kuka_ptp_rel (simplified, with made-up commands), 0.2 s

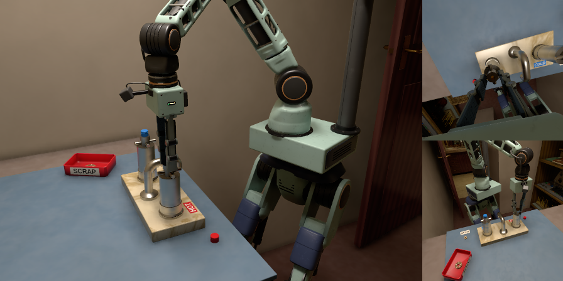R joints 51 31 61 103 -30 65 -140, 490 -39 196, -1 0 -100, -34 -94 0, 34. Torso joints 363. Base. Camera 992 601 581, -66 -65 -39, -70 71 0

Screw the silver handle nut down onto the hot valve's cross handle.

GRIP(32.6)
